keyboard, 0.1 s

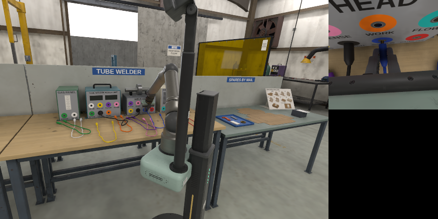R -144 477 1571, -23 82 52, 92 0 39, 14. Base. Camera 530, 1 28 96, 100 -5 0

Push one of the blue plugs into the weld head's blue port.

> x14
